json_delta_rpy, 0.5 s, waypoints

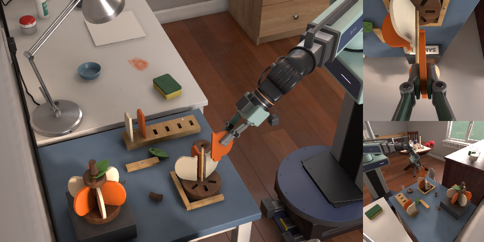R 659 315 178, 73 4 -68, -6 100 0, 7. Base. Camera 1128 1289 1217, -25 -70 -67, -94 34 -1

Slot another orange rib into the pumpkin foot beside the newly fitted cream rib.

{"arm": {"position": {"x": 11.2, "y": 14.9, "z": -54.4}, "rotation": {"roll": -0.1, "pitch": 0.0, "yaw": -25.7}, "grip": 0.00}, "base": {"forward": -0.1, "left": 0.0, "turn_left": 0.0}}
